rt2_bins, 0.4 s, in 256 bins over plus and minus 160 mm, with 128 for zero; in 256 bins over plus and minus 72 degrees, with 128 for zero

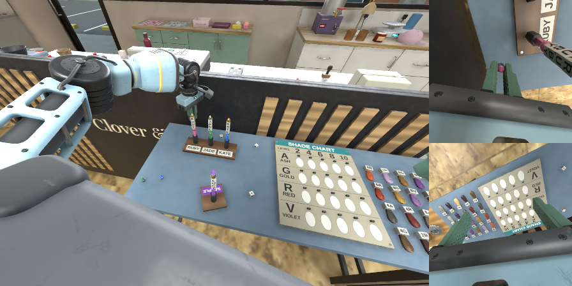R 399 -280 1180, 0 0 -100, 0 100 0, 110. L 630 334 947, 0 0 -100, -98 22 0, 12. Base. Head 22 47. Camera 146 30 1387, 63 26 -73, 38 -92 0

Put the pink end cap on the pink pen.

0 128 128 128 128 128 128 0 105 115 193 128 128 158 234 128 128 128 128 128
